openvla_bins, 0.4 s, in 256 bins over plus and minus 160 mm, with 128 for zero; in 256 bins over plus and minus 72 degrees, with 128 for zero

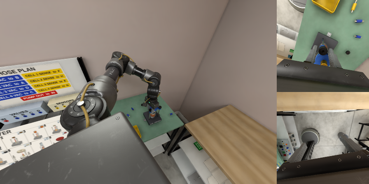R 571 414 2, 0 76 65, 56 54 -63, 110. L 99 146 755, 0 76 65, -56 -54 63, 37. Head 56 41. Camera 1634, 0 -76 -65

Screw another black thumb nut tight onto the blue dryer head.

128 128 128 128 128 128 255 128 128 128 128 61 70 85 128 128
